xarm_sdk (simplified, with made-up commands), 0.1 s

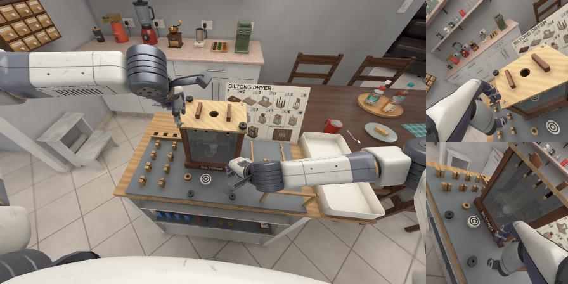R 419 -45 133, 0 0 -100, 87 50 -1, 38, tips 15 20 125, 23 74 125, 6 74 125, -10 40 66, -21 39 60. L 504 155 358, 1 -1 -100, -99 -15 -1, 39, tips 15 -20 124, 24 -74 125, 6 -74 125, -10 -40 66, -22 -39 60. Base. Head 6 50. Camera 127 8 692, 64 7 -76, 11 -99 0
right.set_servo_cartesian([419.3, -45.0, 133.4, -179.7, 0.0, 120.1])
right.set_gripper_position(340)
right.move_thumb(14.6, 20.3, 124.7)
right.move_index(23.4, 73.8, 125.0)
right.move_middle(6.1, 73.6, 125.4)
right.move_ring(-9.7, 39.8, 66.2)
right.move_little(-20.9, 38.9, 59.8)
left.set_servo_cartesian([504.0, 155.4, 357.7, -179.5, -0.5, -81.5])
left.set_gripper_position(344)
left.move_thumb(15.4, -20.0, 124.1)
left.move_index(23.8, -73.9, 125.5)
left.move_middle(6.2, -73.7, 125.0)
left.move_ring(-9.7, -39.7, 66.2)
left.move_little(-21.5, -38.9, 59.5)
base.move(0.0, 0.0, 0.0)
head.move(6.1, 49.7)

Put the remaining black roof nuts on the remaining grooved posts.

right.set_servo_cartesian([402.9, -45.2, 87.8, -179.9, 0.0, 120.0])
right.set_gripper_position(341)
right.move_thumb(14.8, 20.3, 124.8)
right.move_index(23.4, 73.7, 125.0)
right.move_middle(6.1, 73.9, 125.3)
right.move_ring(-9.7, 39.9, 66.2)
right.move_little(-21.1, 39.3, 59.4)
left.set_servo_cartesian([481.5, 153.2, 357.7, -180.0, 0.1, -67.9])
left.set_gripper_position(343)
left.move_thumb(15.7, -19.5, 124.1)
left.move_index(23.5, -74.6, 125.9)
left.move_middle(6.4, -74.2, 125.0)
left.move_ring(-9.7, -39.5, 66.1)
left.move_little(-21.4, -39.0, 59.1)
